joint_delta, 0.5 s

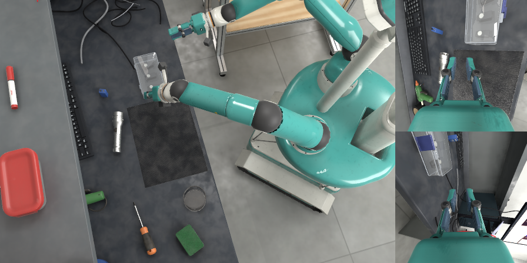R joints -13 52 86 129 29 -68, 712 75 136, 70 68 -23, 19 14 97, 22. L joints 10 26 86 -22 29 128, 647 345 146, 59 1 -81, -63 -62 -47, 22. Torso joints 345. Camera 219 728 1422, 16 -26 -95, -87 -50 -1

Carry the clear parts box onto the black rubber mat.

R498495498495495508500 L498498493504509497500 T448
